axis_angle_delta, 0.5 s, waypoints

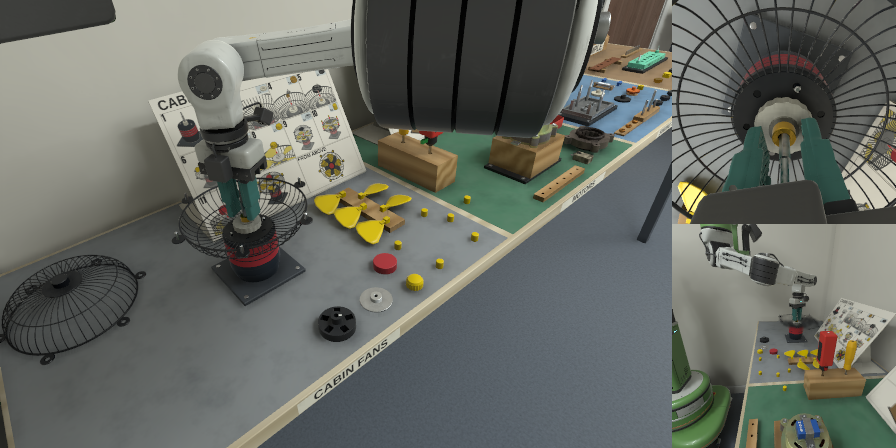R 750 -14 141, 0 0 -100, 86 51 0, 27. Base. Camera 175 215 531, 65 -48 -59, -63 -78 -7

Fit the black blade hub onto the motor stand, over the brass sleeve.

position: -2.3 -2.1 7.8; rotation: 0.00 -0.01 1.00 24.5; gripper: 6.7
base: 0.0 0.0 0.0
